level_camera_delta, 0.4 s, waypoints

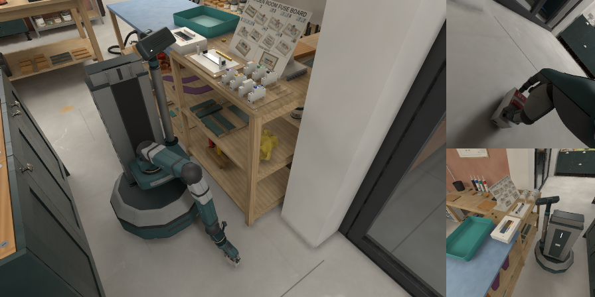R 2 1427 646, 0 100 0, 75 0 -66, 33, tips 16 16 124, 16 82 126, 6 45 63. Base. Camera 1486, -2 68 73, 100 3 0

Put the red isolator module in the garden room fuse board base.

R497496501500500500503t500497500i500503500m500500500
